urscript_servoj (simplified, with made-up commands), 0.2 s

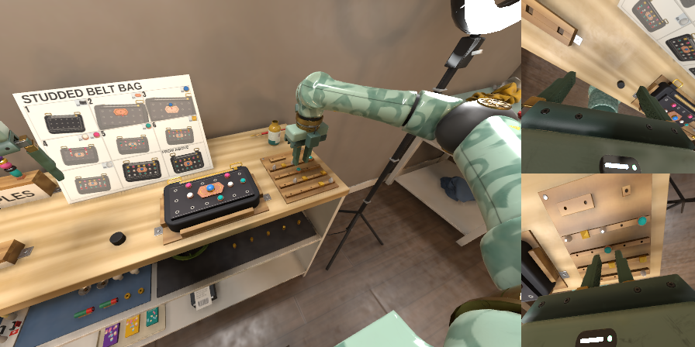R joints 100 52 -89 90 124 -108 73, 556 -315 904, 0 1 -100, 0 -100 -1, 25. L joints 104 47 -73 84 143 -139 111, 563 308 1020, 0 0 -100, 35 -94 0, 110. Torso joints 244. Base. Camera 183 -31 1282, 67 -27 -70, -37 -93 0
right: servoj([1.7523, 0.9075, -1.5580, 1.5654, 2.1653, -1.8916, 1.2690])
right: rq_move(196)
left: servoj([1.8111, 0.8196, -1.2700, 1.4675, 2.4951, -2.4330, 1.9458])
left: rq_move(0)
set_torso([0.244])
set_base([0.000, 0.000, 0.0000])

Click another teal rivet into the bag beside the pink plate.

right: servoj([1.7281, 0.9062, -1.5568, 1.5644, 2.1339, -1.8653, 1.2578])
set_base([0.000, 0.000, 0.0001])
